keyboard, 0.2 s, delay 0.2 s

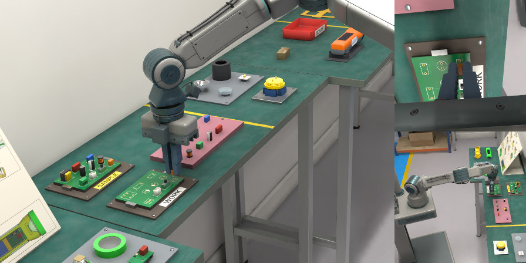R -97 657 1229, 0 100 1, 86 1 -51, 7. Camera 700, -3 42 91, 100 7 0

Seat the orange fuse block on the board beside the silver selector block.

> f5 x7
